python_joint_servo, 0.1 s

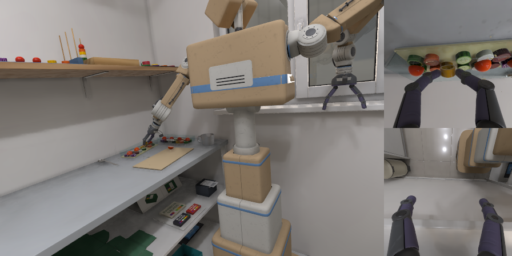R joints -31 129 13 138 -50 6 66, 248 -382 227, 0 0 -100, 0 100 0, 126, tips 0 -74 146, 0 74 147. L joints -37 22 52 93 -12 -65 -11, 23 751 53, -14 62 -77, -98 -21 2, 28, tips 0 23 146, 0 -22 147. Torso joints 656. Base. Camera -919 -366 381, 79 59 -18, 57 -81 -12
right.servo_j([-0.543, 2.254, 0.231, 2.415, -0.875, 0.097, 1.150])
right.gripper.move(0.126)
right.move_thumb(0.000, -0.074, 0.146)
right.move_index(0.000, 0.074, 0.147)
left.servo_j([-0.649, 0.392, 0.906, 1.619, -0.206, -1.130, -0.189])
left.gripper.move(0.028)
left.move_thumb(0.000, 0.023, 0.146)
left.move_index(0.000, -0.022, 0.147)
torso.move(0.656)
base.move(0.000, 0.000, 0.000)

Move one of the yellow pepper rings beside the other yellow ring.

left.servo_j([-0.650, 0.398, 0.885, 1.601, -0.187, -1.116, -0.186])
left.gripper.move(0.014)
left.move_thumb(0.000, 0.019, 0.145)
left.move_index(0.000, -0.016, 0.145)
